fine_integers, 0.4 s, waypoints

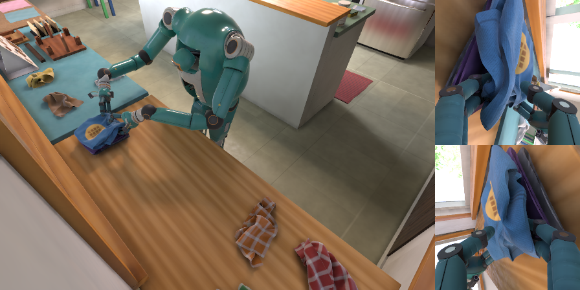R 558 -185 863, 53 70 -48, -23 -43 -87, 37, tips 0 -28 146, 12 27 147, -12 26 146. L 557 -80 863, 54 -69 -49, 24 -44 87, 37, tips 0 28 146, 12 -27 147, -12 -26 147. Base. Camera 820 959 1761, -46 -49 -74, -73 68 0
55819,-18542,86292,-20223,5894,-4425,3709,0,-2806,14559,1151,2654,14668,-1152,2572,14631,55659,-7963,86286,20282,6075,4487,3703,0,2783,14578,1152,-2662,14676,-1152,-2597,14668,0,0,0

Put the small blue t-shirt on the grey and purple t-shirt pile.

53561,-22361,86596,-20227,5895,-4428,4455,0,-3123,14562,1152,2986,14669,-1152,3052,14630,53299,-4179,86597,20284,6077,4492,4381,0,3124,14580,1151,-3011,14681,-1152,-3038,14672,-5,2,-6
